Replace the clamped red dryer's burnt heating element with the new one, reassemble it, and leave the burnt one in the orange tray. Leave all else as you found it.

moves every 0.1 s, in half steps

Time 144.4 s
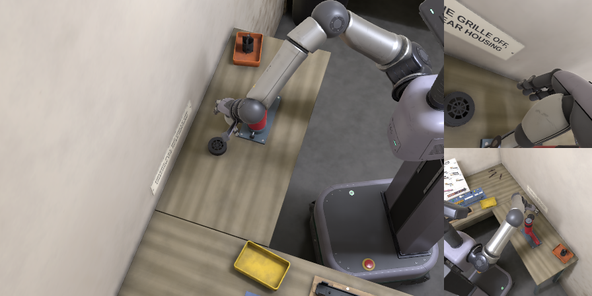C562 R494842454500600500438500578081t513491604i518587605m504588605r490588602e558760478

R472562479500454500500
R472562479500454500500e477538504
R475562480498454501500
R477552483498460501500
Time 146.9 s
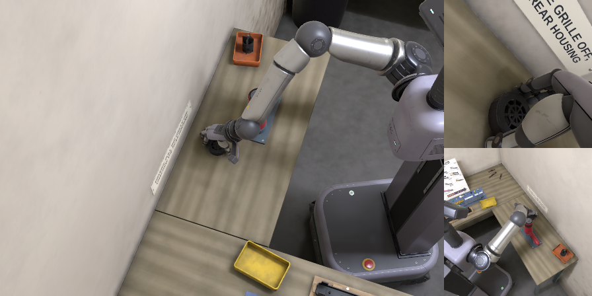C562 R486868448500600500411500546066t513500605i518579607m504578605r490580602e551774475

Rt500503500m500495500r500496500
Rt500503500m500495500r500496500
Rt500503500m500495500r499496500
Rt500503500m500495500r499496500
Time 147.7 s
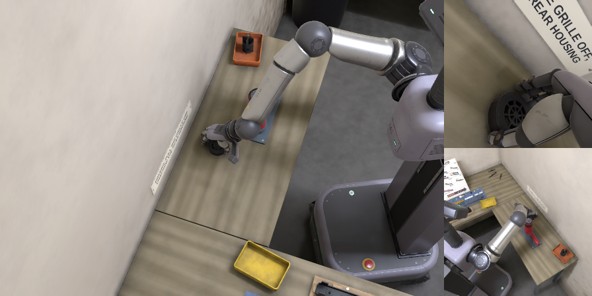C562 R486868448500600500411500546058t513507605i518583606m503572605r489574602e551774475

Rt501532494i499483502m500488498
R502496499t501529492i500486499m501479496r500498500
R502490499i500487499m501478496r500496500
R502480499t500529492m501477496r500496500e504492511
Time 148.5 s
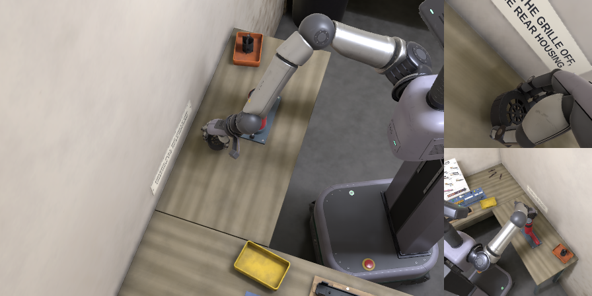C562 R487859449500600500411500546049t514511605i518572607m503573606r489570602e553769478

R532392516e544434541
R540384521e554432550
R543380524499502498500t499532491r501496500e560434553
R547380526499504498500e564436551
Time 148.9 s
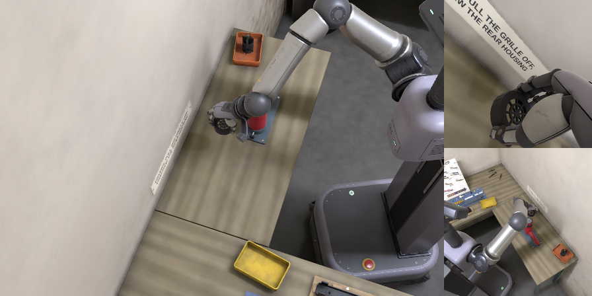C562 R493840453500600500412500547049t514511605i518572607m503573606r489570602e562757486

R553382527e568444551
R556386530e572450553
R562404531502502499500e572460553
R565426537e568470554
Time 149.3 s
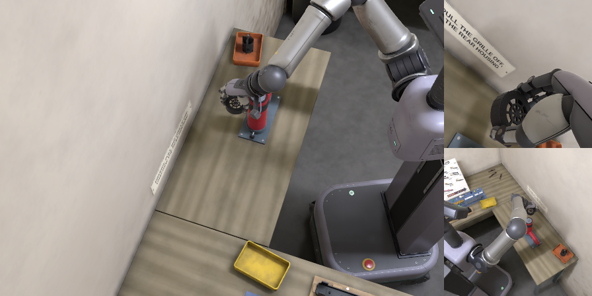C562 R502821458500600499412500548049t514511605i518572607m503573606r489570602e574748495

R568460537502502499500t498532491e562480552
R568486537500502500500e554488550
R557506532e541496539
R542512522500502500500e528500528
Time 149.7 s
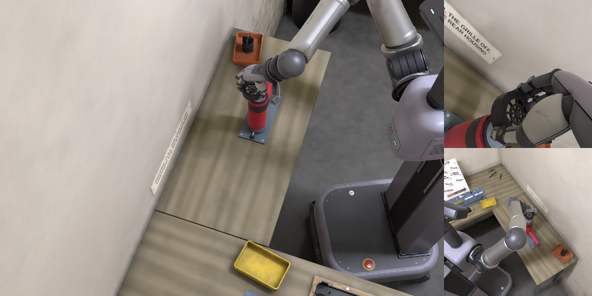C562 R513816465500600500413500549049t513511605i518572607m503573606r489570602e584745504

R525510511
hold
hold
hold
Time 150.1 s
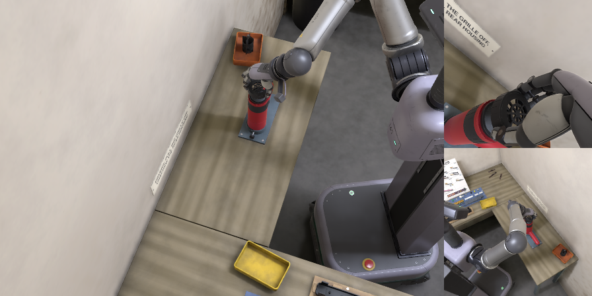C562 R516818466500600500413500550049t513511605i518572607m503573606r489570602e586746506

R501506495509500495500
R503514489514500492500
R503520489516500491500
R500520493512500493500
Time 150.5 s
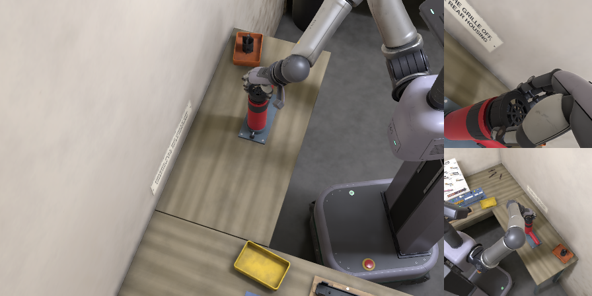C562 R517820465504600507413500550049t513511605i518572607m503573606r489570602e584745502

R501518497507494496500
R501514497502488499500
R502510496500484500500
R504504495500484500500
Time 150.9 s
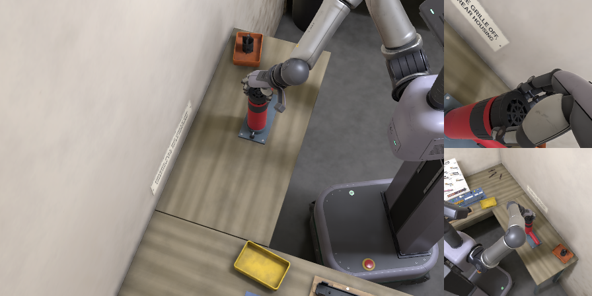C562 R517823465504600509410500544049t513511605i518572607m503573606r489570602e582745501

R504500495500482500500
R507498496500482500500t498532491m502479495
R508498498500482500500
R507498500500484500500
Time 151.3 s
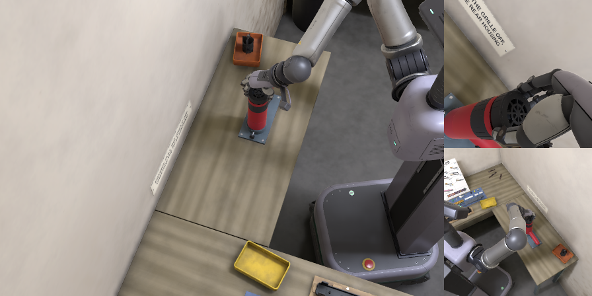C562 R517823465504600509406500534049t512511605i518572607m504574606r489571602e584746504

R505498501500484500500e505510525
R503500501500482500500
R500500500500482500500
R501502497500484500500
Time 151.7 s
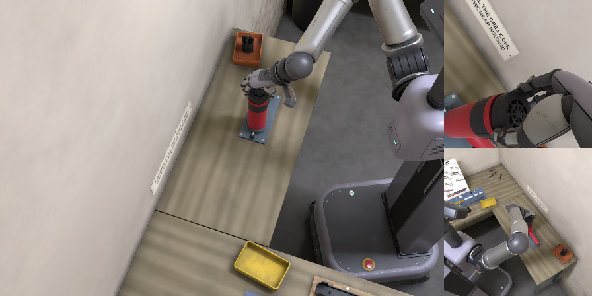C562 R518823466502600509403500524049t511510605i518571607m504573605r489571602e585747508

R500504496500488500500
R501504495t501532491
hold
hold
R502512499t504543484i499483498m500476494r501494500
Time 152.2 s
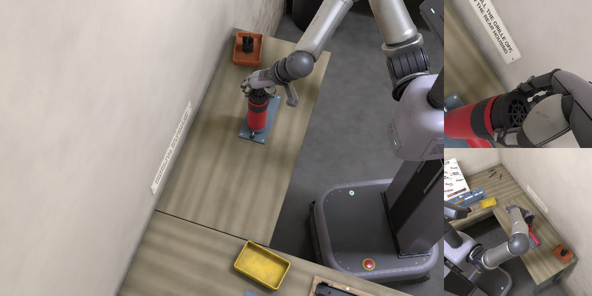C562 R518823465502600509402500520049t511510604i518571607m504573605r489571602e585748509

R502520499t505546482i499481498m500475493
R502530499t506548479i499478496m500472492
R502538499
R502540499t506548479i499478496m500476495r500493499
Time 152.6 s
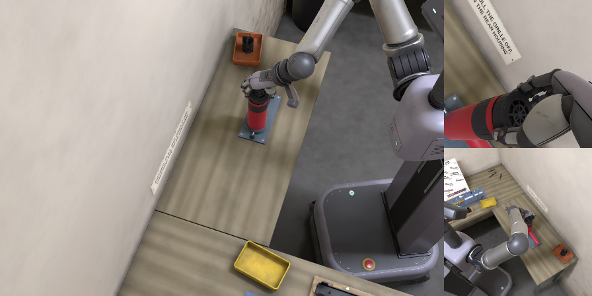C562 R518824465500600510402498520048t511511604i518570606m503573605r489570602e585748508

R500536500
R501514502
R502494503
R501492502
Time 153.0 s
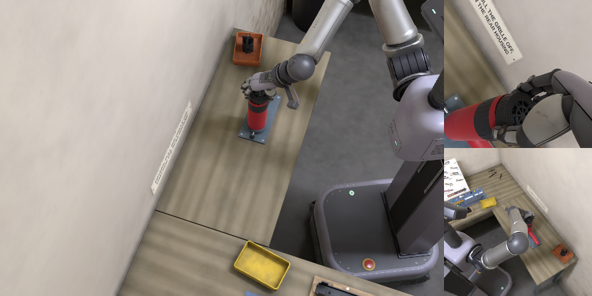C562 R518825465500600510402498520046t513512604i518569606m502573605r488570602e585748508

hold
hold
hold
hold
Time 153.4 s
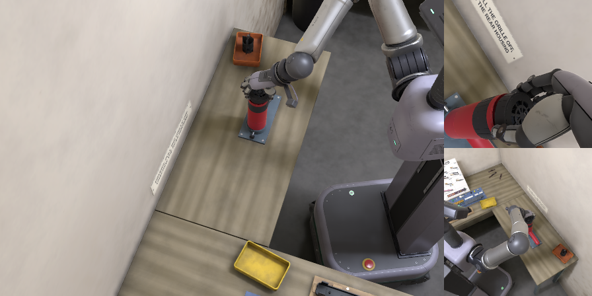C562 R518824465502600509402500520046t515512604i518569606m502573605r488570602e585748508

R502496499
hold
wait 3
Rt500526494i499489499m501487499r501496500
R501498497500496500500t500501500i500500501m500499500r500500501
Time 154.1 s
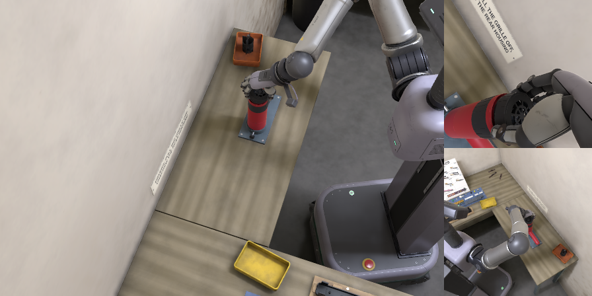C562 R518824465502600509402500520048t515511604i518570606m502574605r488570602e585747508

Rt500499500i500501500m500501500r500502500
R501494497500494500500t500498500i500502500m500503500r500503500
R502482499t500498500i500503500m500503500r500504499e508504509
R503464498t500491499i500509500m500507500r500507500e512504514
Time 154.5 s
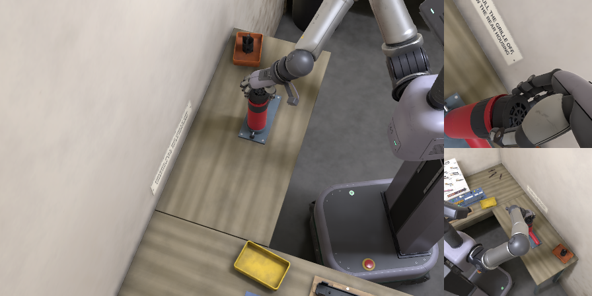C562 R518822465502600509401500517055t515508604i519574607m502577605r488574602e586748509

R508442498t499483499i500515498m501513500r501512500e518510527
R518424499t499482499i499513498r501514500e519518537
R530418499t499488499r501510500e520528546
R540422502t499496499e520532546
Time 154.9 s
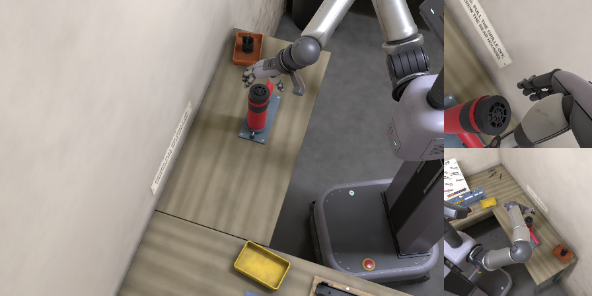C562 R521810465502600509401500517081t514489603i518588605m503589605r489589602e589750515

R542438501i500501500e513532539
R537454500e508526530
R522474499e501518518
hold
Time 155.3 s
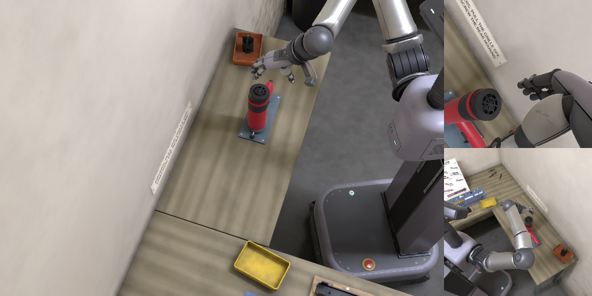C562 R527802466502600509401500517081t513489603i518589604m503589605r489590602e591755521

hold
hold
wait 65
R499500498t500502501i500498501
R491510501497508502500t500507502i500493501m500496500r500495500e489512504
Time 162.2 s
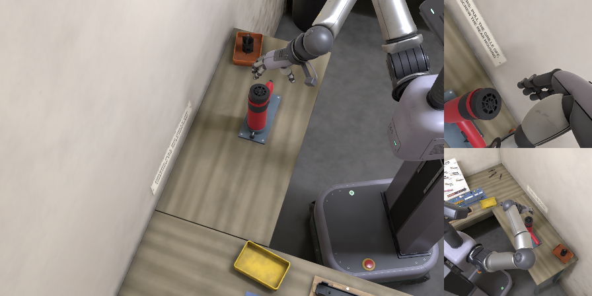C562 R527802466502600509401500517081t513490603i518588604m503589605r489590602e591756521

R483520503490516503500t500507501i500494501e480524509
R474534508483526507500i500497500m500495500e474536515
R468542509480532509500m500496500r500497500e472540516
R470548508478534510500i500503498e475534512
